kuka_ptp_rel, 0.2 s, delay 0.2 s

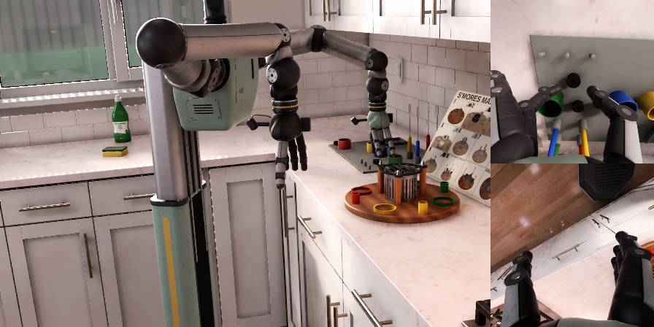R joints 157 74 -146 140 -85 17 59, 338 -358 193, 0 0 -100, 0 100 0, 126, tips 0 -75 145, 23 74 147, 0 74 147, -23 74 147. L joints 103 64 -117 104 -73 2 61, 477 396 57, -1 -1 -100, -38 92 0, 39, tips 0 33 144, 23 -101 131, 0 -24 145, -23 -102 129. Torso joints 822. Base. Camera 661 -1651 573, -30 92 -26, 95 30 -7

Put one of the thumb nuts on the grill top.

R: PTP_REL {A1 -0.23, A2 0.01, A3 -0.11, A4 -0.03, A5 0.17, A6 -0.27, A7 0.00}
L: PTP_REL {A1 -0.63, A2 -0.48, A3 -1.88, A4 -0.53, A5 2.37, A6 -0.57, A7 -0.17}
L: GRIP(42.8)
L: SET_index({index_x 0.0, index_y 0.9, index_z 1.6})
SET_torso({t1 1.5})
